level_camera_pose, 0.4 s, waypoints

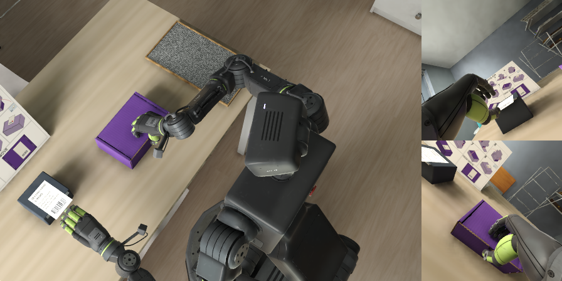R -157 1443 678, -11 99 5, -88 -12 46, 37, tips 15 21 124, 21 73 126, 4 73 125, -12 74 121, -28 75 109. L -347 1412 406, -68 52 52, 41 85 -32, 29, tips 15 -25 124, 21 -68 125, 4 -69 125, -13 -69 122, -27 -72 109. Base. Camera 2306, 4 91 42, 100 -4 0
R461861419489599505412488546037t500500500i500500500m500500500r500500500l500500500 L413853352432552552541585468029t500500500i500500500m500500500r500500500l500500500 B500500500

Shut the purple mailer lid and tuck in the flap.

R461862420490599505412489546037i500496500m500504501 L408860353428551548543586472029
